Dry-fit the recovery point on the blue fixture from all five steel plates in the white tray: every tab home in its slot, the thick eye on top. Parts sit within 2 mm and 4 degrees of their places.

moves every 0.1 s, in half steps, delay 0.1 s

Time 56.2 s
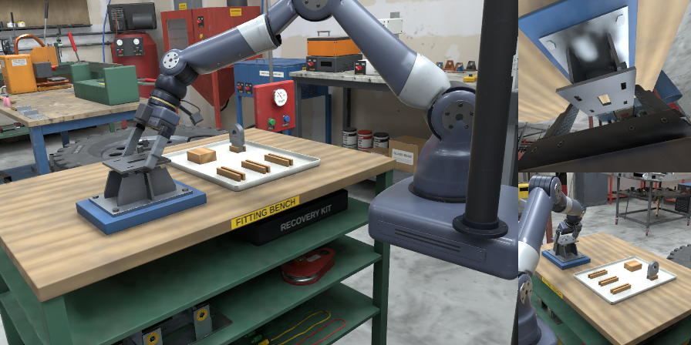C518 R430571500457583466563501422104e532488503

R504508503
R503506501
hold
hold
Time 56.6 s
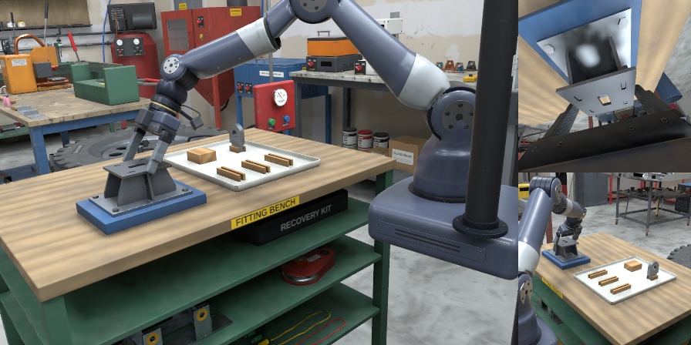C518 R430574500457583465563501423104e531489503

R503498501500500500510
hold
R504500500
hold
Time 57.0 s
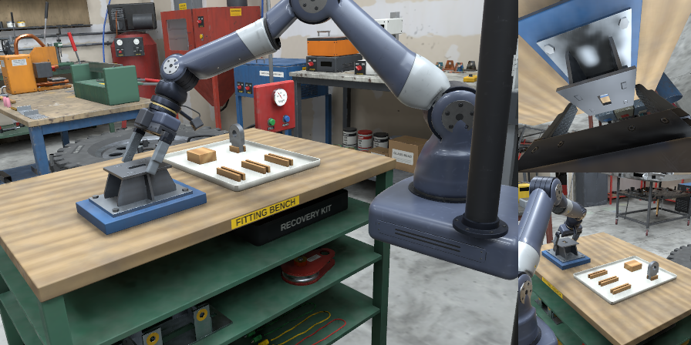C518 R430574501457583465563501423110e531489503

R504496500
R510486506
R517472513
R527452524
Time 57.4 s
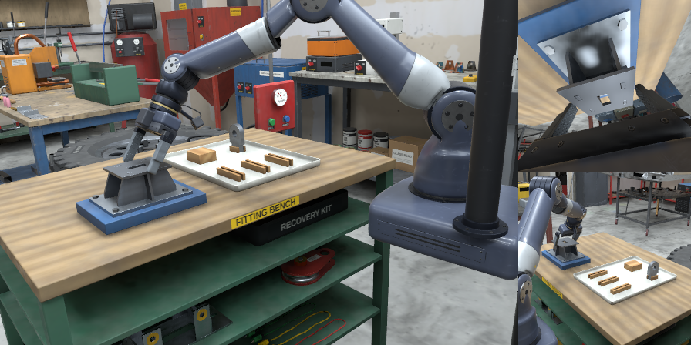C518 R431572501457583465563501423110e533487503

R537442534500504500494
R544450553500516500500
R546468573500528500490
R544486578500532500500
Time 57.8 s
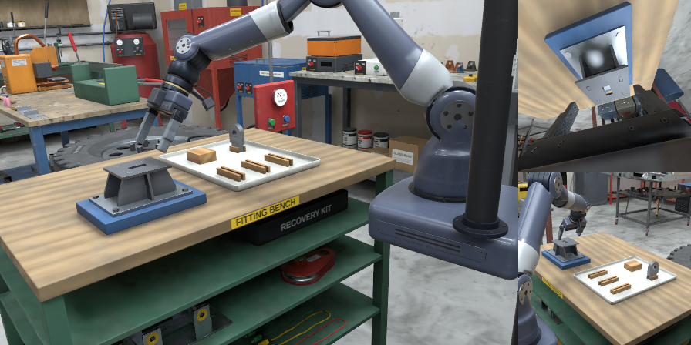C518 R438563509455583468559501419104e540481505

R541498578500534500494
R540502579500536500500
R538502580500536500493
R540502579500538500500
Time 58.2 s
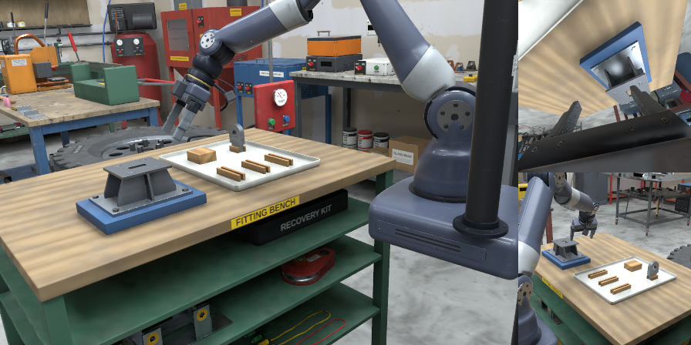C518 R448561528447583482532501405088e550474509

R539502577502536499494
R541504580502536499500
R541502580500536500494
R541502578500536500500
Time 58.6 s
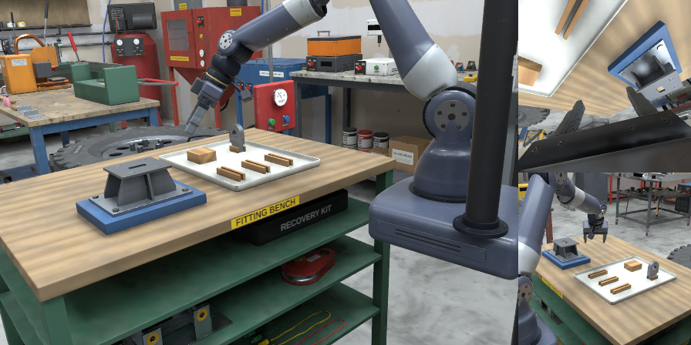C518 R456562544445583496509501400079e554472511

R541504578502536499494
R542502579502536499500
R542502579500536500494
R542502579500538500500
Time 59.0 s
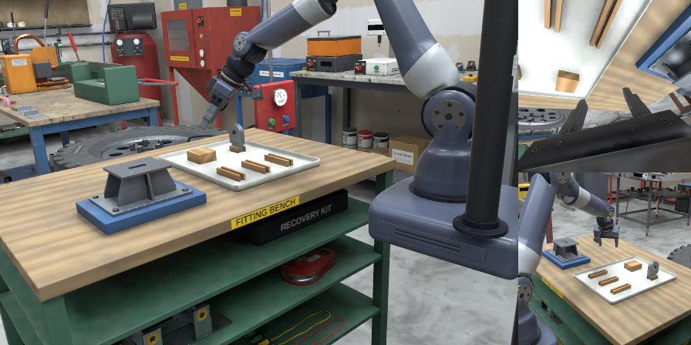C518 R466563563446583513478501402063e558471515

R542502579500538500494
R544502578502536499500
R544502578502536499494
R544502578500536500500
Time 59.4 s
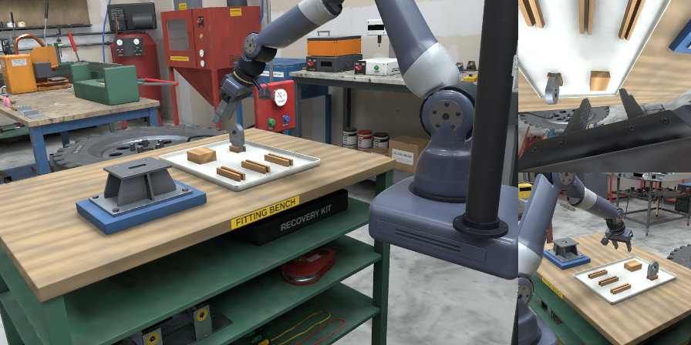C518 R475564580452583528452501412051e560471519

R543504577500536500495
R541506573502536499500
R536508567502532499500
R524516560500524500500
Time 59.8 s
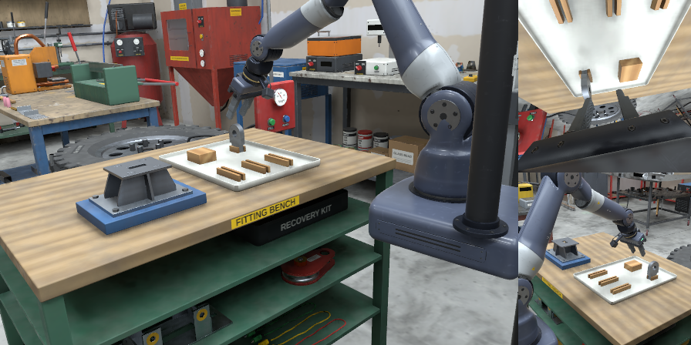C518 R484565597461583540430501429044e560474524

R512524546500516500500
R503522530
R496516514503502501497
hold
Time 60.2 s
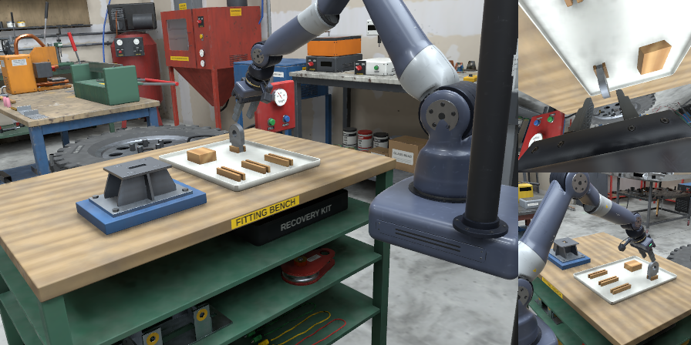C518 R486570606465583544423501436044e557478529

R500502500
R502498499500500500500
hold
hold
hold
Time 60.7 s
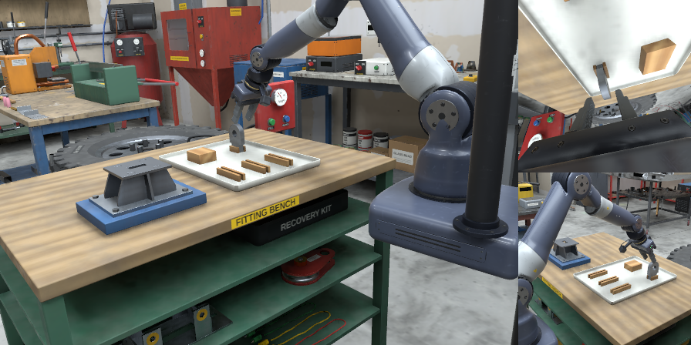C518 R486571606465583544423502436041e557478529

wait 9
R497512504
R494526510
R489540518
R483548523
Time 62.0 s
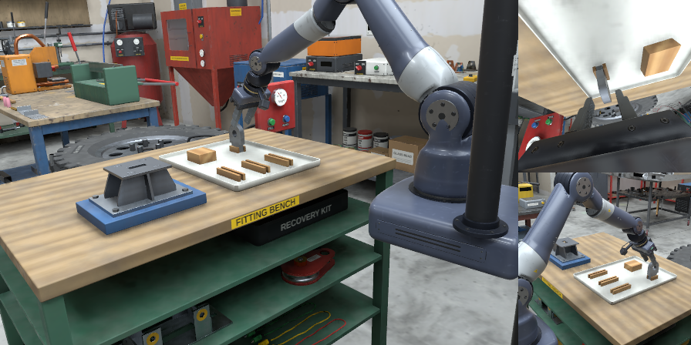C518 R484575608465583544423502436041e556480531

R481548524
R485542522
R490530515
R494518510
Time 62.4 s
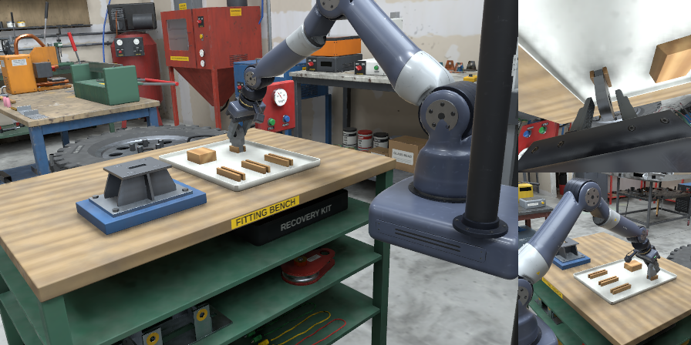C518 R480586613466583544423502436041e549489537

R498506505
hold
R502498499
R502498499500500500460
hold
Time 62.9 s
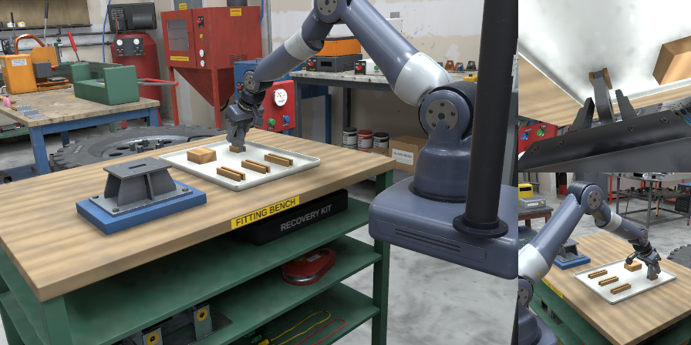C518 R480587614465583544423502436041e549490538

hold
hold
hold
hold
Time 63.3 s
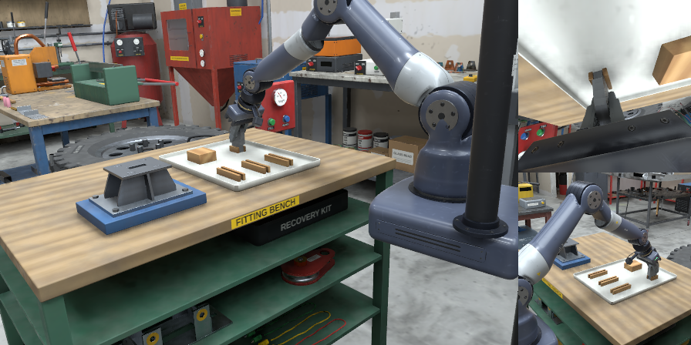C518 R479587614465583544423502436016e549490538

hold
R503498501500500500500
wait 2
R502484499
R502464499
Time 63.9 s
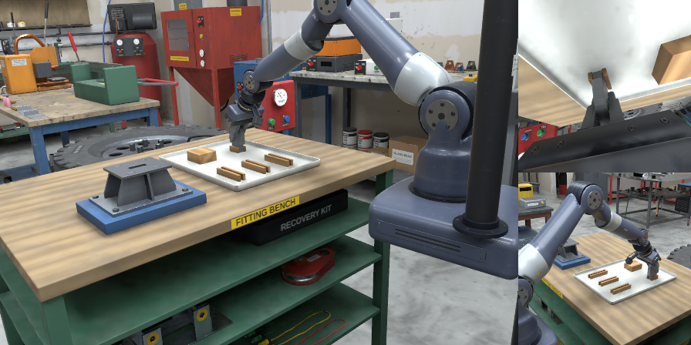C518 R480587614465583544423501436016e549490538

R502434499
R503414496
R499400489500496500500
R493402479500492500500
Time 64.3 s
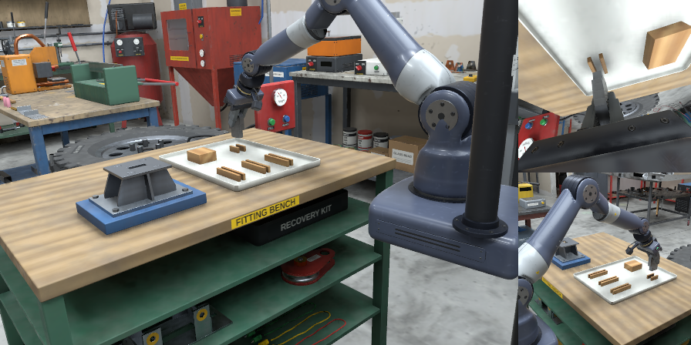C518 R479570613465583543424502436016e553483533

R478420453501482502500
R466446427501472502500
R460470412500466500500
R460486408500464500500
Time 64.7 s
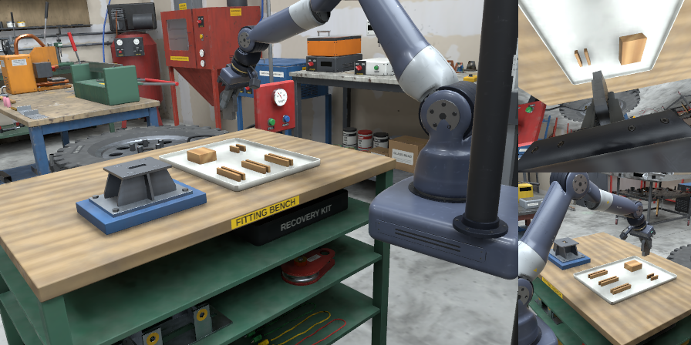C518 R472558599458583536437502422016e556477526

R459494406500464500500
R459492406500464500500
R461494407500464500500
R461494407498464501500
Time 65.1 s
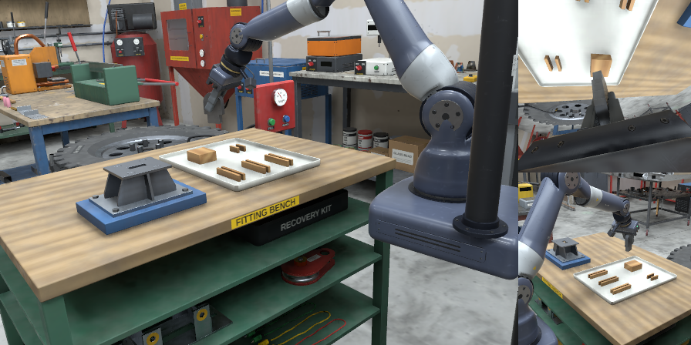C518 R464557582451583525457502410016e555475521

R461494407498464501500
R460492405500462500500
R462492404500462500500
R463492406499464503500
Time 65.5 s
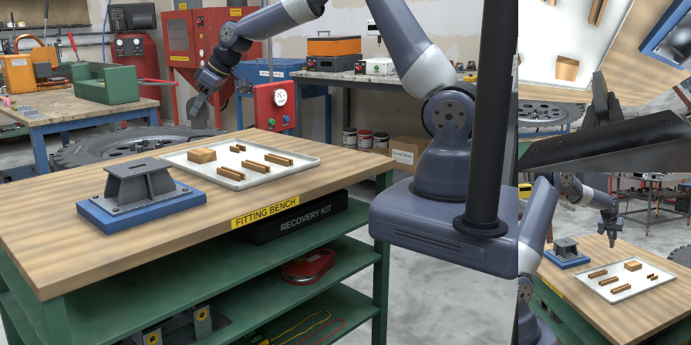C518 R453556558446584508487502401016e553474514

R464494408499464503500
R464494408500464500500
R464494408500464500500
R464492408500464500500
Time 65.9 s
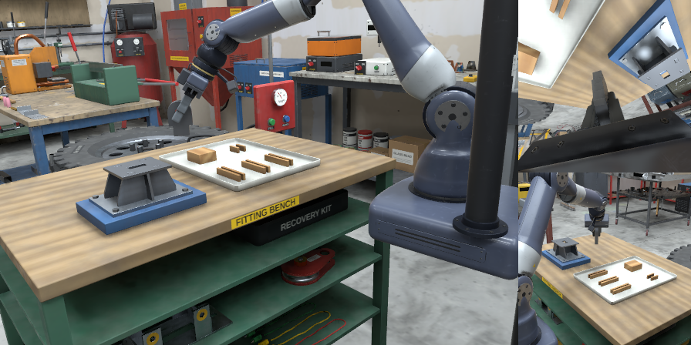C518 R444556538445583493515501401016e548475510

R465492405498464501500
R466492407498464501500
R468492410500466500500
R468492410501466502500
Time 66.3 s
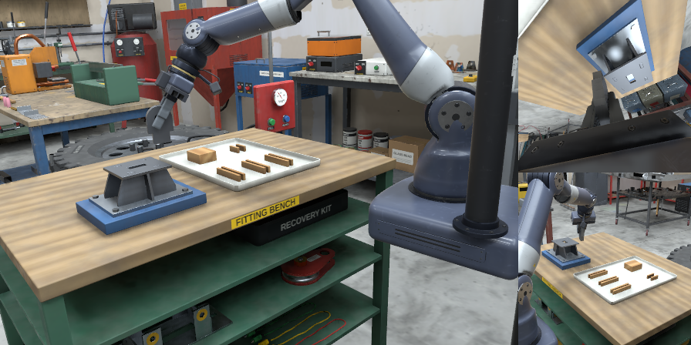C518 R436556518450584478541501409016e542479506

R467490413499466503500
R473494423498470501500
R481506442500476500500
R486516459500484500500
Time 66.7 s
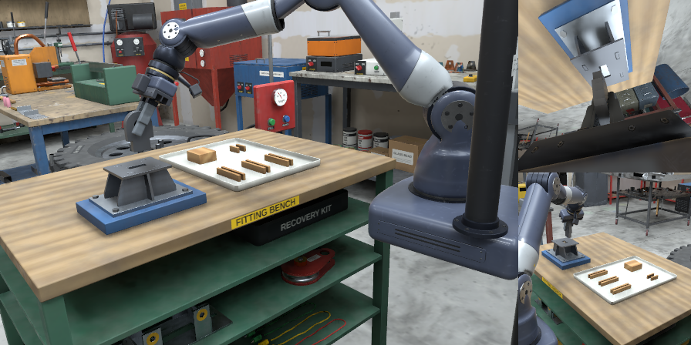C518 R429556501456584467561501421016e535485502

R495518482
R502516495498498501500
R505506502
hold
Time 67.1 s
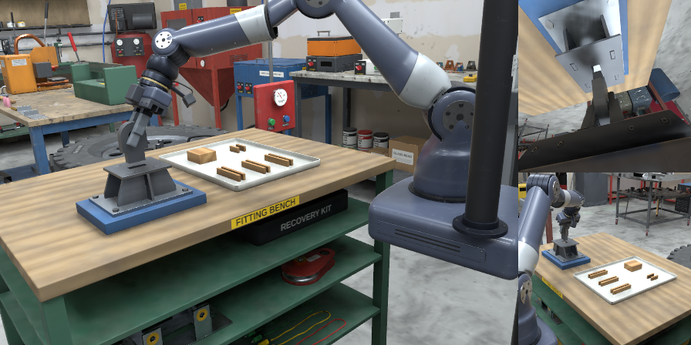C518 R428560498457583465563500423016e533487501

hold
R503496501
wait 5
R504502500
R505510502
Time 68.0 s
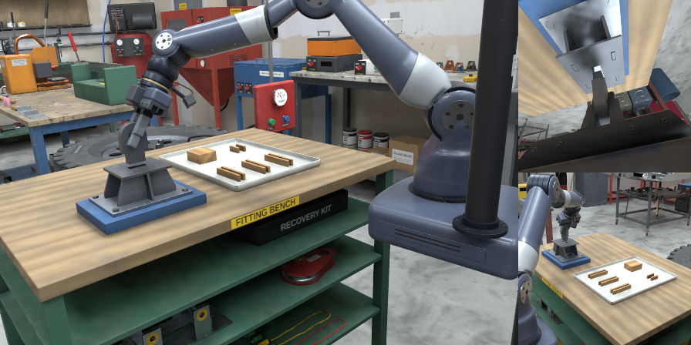C518 R428560498457583465563500422016e533487501

R504514503
R504512503
R503510501
R503508501501500502500
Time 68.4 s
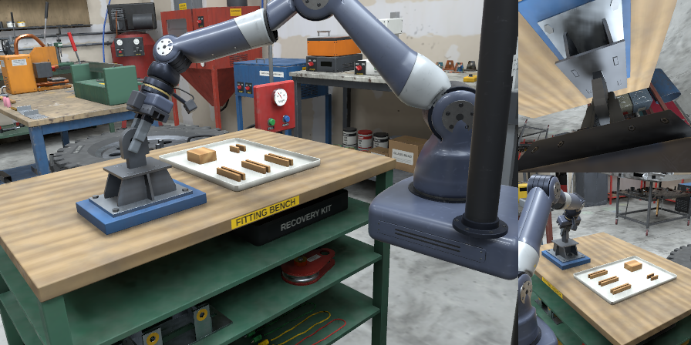C518 R428564499457583465563500423016e532488502

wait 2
R503494501
hold
R503496501
R503500501
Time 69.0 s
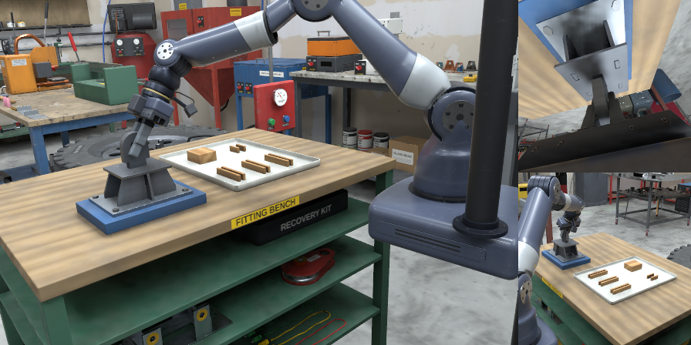C518 R428566499457583466563501423016e531488502

R503506501
R503508501
R503508501
R503508501
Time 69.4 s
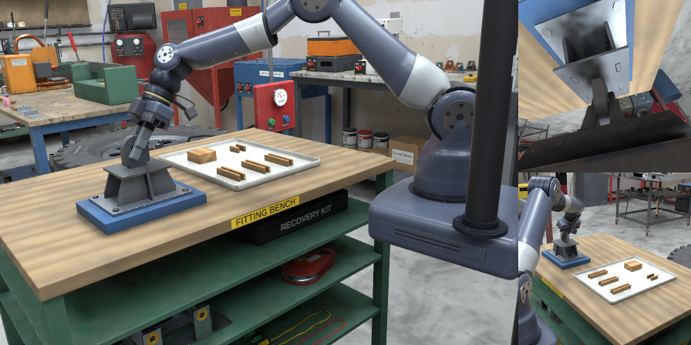C518 R428568499457583466563501423016e531489502

R503506501
R503502501
hold
hold
R503500501500500500526
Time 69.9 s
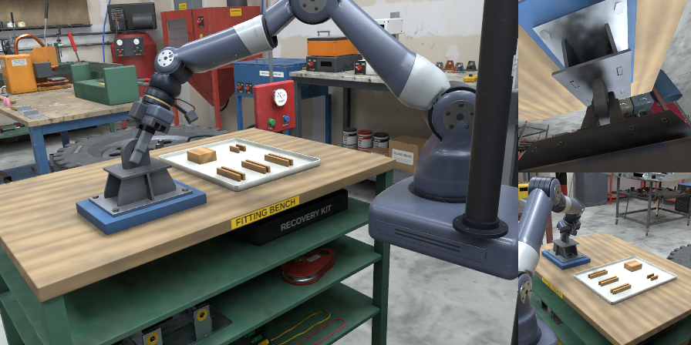C518 R428569499457583466563501423016e531489502

hold
hold
hold
hold
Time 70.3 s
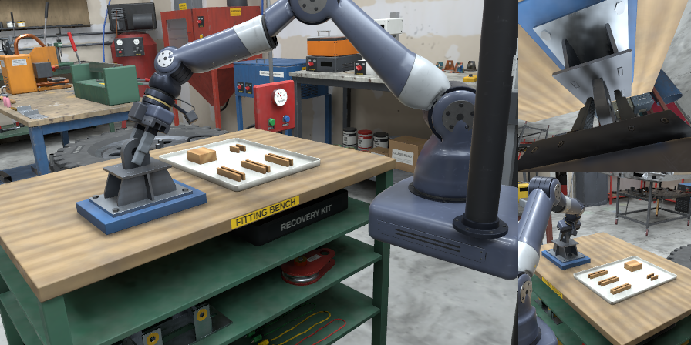C518 R428570499457583466563501423042e530489502

hold
R505490502
R513480507
R522462515
R531444522
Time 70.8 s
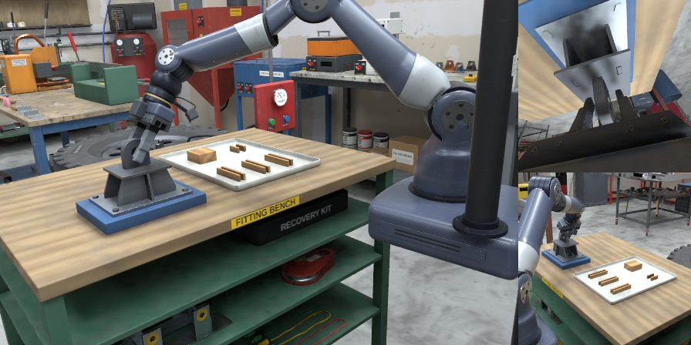C518 R429567500457583466563501423042e533487502

R536432528
R540428530
R536432528
R529446523
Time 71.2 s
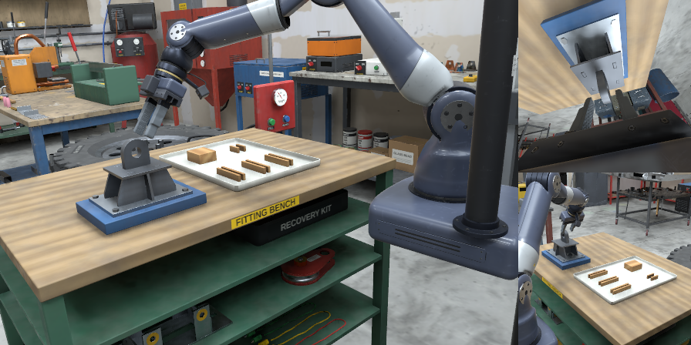C518 R437552506457583466563501422042e542479504

R522460515
R517472509
R510484506
hold
